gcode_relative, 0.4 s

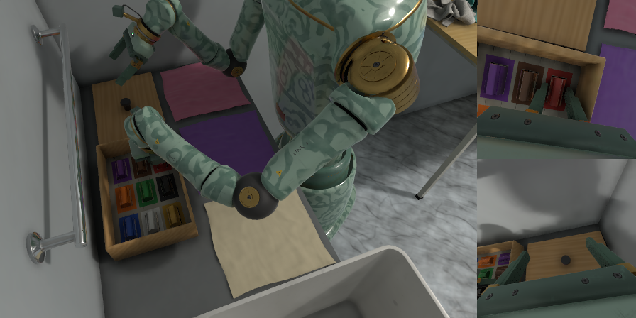R 553 -252 177, 76 -1 -65, 0 -100 1, 110. L 516 -15 30, -3 -30 -95, -100 5 1, 34. Base. Camera 503 583 782, -21 -55 -81, -94 35 -1

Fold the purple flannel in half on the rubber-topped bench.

T2 G91 G1 X0.1 Y11.5 Z34.9 A0.4 B-0.1 C0.0 S34.1
